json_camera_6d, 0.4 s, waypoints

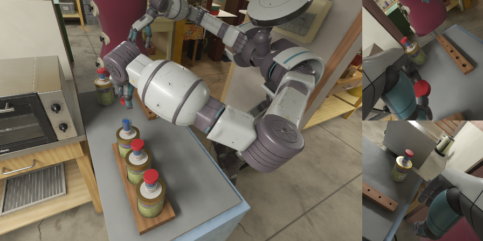R -236 -443 1125, -12 75 65, -85 26 -45, 47, tips 22 24 153, 34 91 155, 9 92 155. L -220 -72 749, -12 75 65, 48 61 -63, 21, tips 24 -29 133, 25 -86 135, 9 -55 82. Camera 673, 11 -76 -64
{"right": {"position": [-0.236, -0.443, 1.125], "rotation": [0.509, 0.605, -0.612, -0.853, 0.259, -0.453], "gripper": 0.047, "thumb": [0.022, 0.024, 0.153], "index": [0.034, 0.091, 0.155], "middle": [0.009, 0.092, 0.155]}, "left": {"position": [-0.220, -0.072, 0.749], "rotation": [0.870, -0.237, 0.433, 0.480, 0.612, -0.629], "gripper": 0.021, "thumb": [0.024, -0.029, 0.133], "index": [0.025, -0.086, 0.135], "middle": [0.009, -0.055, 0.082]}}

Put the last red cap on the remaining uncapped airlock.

{"right": {"position": [-0.236, -0.444, 1.125], "rotation": [0.509, 0.606, -0.612, -0.853, 0.259, -0.453], "gripper": 0.047, "thumb": [0.022, 0.024, 0.153], "index": [0.034, 0.091, 0.155], "middle": [0.009, 0.092, 0.155]}, "left": {"position": [-0.199, -0.033, 0.683], "rotation": [0.852, -0.259, 0.454, 0.511, 0.602, -0.614], "gripper": 0.006, "thumb": [0.024, -0.032, 0.132], "index": [0.026, -0.082, 0.134], "middle": [0.009, -0.054, 0.082]}}
